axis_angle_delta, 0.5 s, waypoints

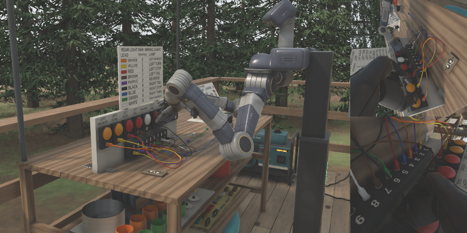R 693 -43 135, 79 -16 -59, 0 97 -26, 13, tips 15 28 125, 15 67 125, 7 44 70, -10 40 62, -21 39 56. L 401 441 286, 71 0 -71, 0 100 0, 13, tips 15 -27 124, 15 -67 126, 6 -44 74, -10 -41 66, -21 -39 59. Base. Camera -224 1534 556, 45 -87 -20, -89 -46 0

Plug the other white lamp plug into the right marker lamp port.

right position: -0.1 0.1 0.0; rotation: 0.30 0.27 -0.91 0.7; gripper: 1.2; thumb: 0.0 0.1 0.0; index: 0.0 0.0 0.0; middle: -0.1 0.0 0.4; ring: 0.0 0.0 0.4; little: 0.1 -0.1 0.4
left position: 0.0 0.0 0.0; rotation: 0.92 -0.27 0.29 0.7; gripper: 1.3; thumb: 0.0 0.0 -0.1; index: 0.0 0.0 0.0; middle: 0.0 0.0 0.0; ring: 0.0 0.0 -0.1; little: 0.1 0.1 -0.1
base: 0.0 0.0 0.0
